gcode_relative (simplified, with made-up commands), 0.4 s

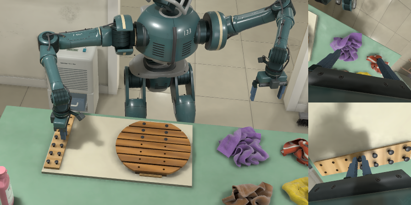R 382 -500 834, 0 0 -100, 97 -25 0, 14. L 438 338 1018, 0 0 -100, 0 100 0, 110. Base. Camera 1766 -457 2218, -73 18 -66, 18 98 6

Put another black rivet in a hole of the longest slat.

T1 G91 G1 X11.2 Y42.9 Z39.4 A0.0 B0.0 C0.0 S6.8
